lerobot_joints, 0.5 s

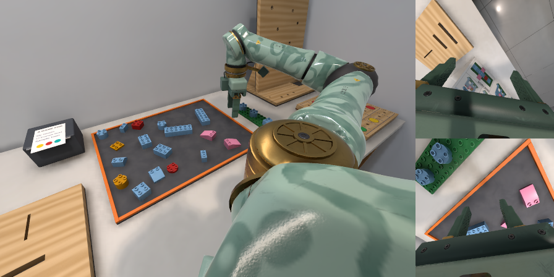R joints 110 121 -78 106 -131 126 97, 281 -625 79, -2 0 -100, -41 91 1, 58. L joints 151 29 -100 98 163 -116 106, 510 110 236, 1 0 -100, 0 100 0, 110. Torso joints 111. Base. Head -73 39. Camera 207 -82 389, 23 -74 -64, -96 -29 0
{"right_j1.pos": 109.6, "right_j2.pos": 120.6, "right_j3.pos": -77.9, "right_j4.pos": 105.6, "right_j5.pos": -130.8, "right_j6.pos": 125.5, "right_j7.pos": 97.2, "right_grip.pos": 52, "left_j1.pos": 151.0, "left_j2.pos": 28.6, "left_j3.pos": -100.2, "left_j4.pos": 97.9, "left_j5.pos": 163.4, "left_j6.pos": -115.9, "left_j7.pos": 106.3, "left_grip.pos": 100, "t1.pos": 111.3, "forward.pos": 0.0, "left.pos": 0.0, "turn_left.pos": 0.0, "pan.pos": -72.9, "tilt.pos": 39.4}

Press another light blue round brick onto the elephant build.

{"right_j1.pos": 105.2, "right_j2.pos": 108.4, "right_j3.pos": -74.8, "right_j4.pos": 104.2, "right_j5.pos": -128.7, "right_j6.pos": 122.5, "right_j7.pos": 77.8, "right_grip.pos": 52, "left_j1.pos": 150.9, "left_j2.pos": 28.6, "left_j3.pos": -100.2, "left_j4.pos": 97.9, "left_j5.pos": 163.4, "left_j6.pos": -115.9, "left_j7.pos": 106.3, "left_grip.pos": 100, "t1.pos": 111.7, "forward.pos": -0.1, "left.pos": -0.1, "turn_left.pos": 0.0, "pan.pos": -72.9, "tilt.pos": 39.4}
